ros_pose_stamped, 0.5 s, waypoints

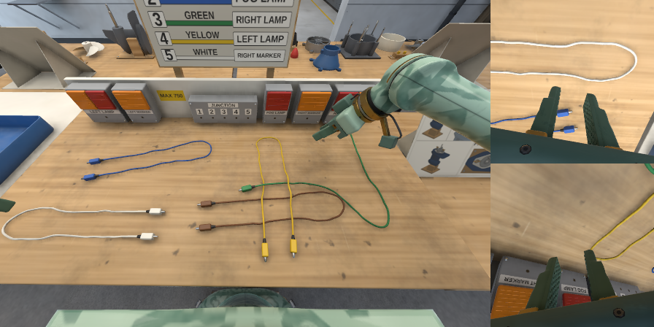R 546 -215 95, 35 35 -87, -71 70 0, 30. L 323 470 126, 15 -3 -99, 20 98 0, 29. Base. Head 0 53. Camera 191 0 428, 60 0 -80, 0 -100 0
right_pose: {position: {x: 0.5464, y: -0.2146, z: 0.0952}, orientation: {x: -0.375, y: 0.892, z: 0.096, w: 0.234}}
right_gripper: {position: 0.0297}
left_pose: {position: {x: 0.3228, y: 0.4701, z: 0.1264}, orientation: {x: 0.098, y: 0.992, z: -0.006, w: 0.074}}
left_gripper: {position: 0.0290}
base: {forward: 0.0000, left: 0.0000, turn_left: 0.000}
head: {pan: -0.001, tilt: 0.931}

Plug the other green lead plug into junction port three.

right_pose: {position: {x: 0.4677, y: -0.0976, z: 0.0939}, orientation: {x: -0.615, y: 0.745, z: 0.163, w: 0.198}}
left_pose: {position: {x: 0.3227, y: 0.4702, z: 0.1265}, orientation: {x: 0.098, y: 0.992, z: -0.006, w: 0.075}}
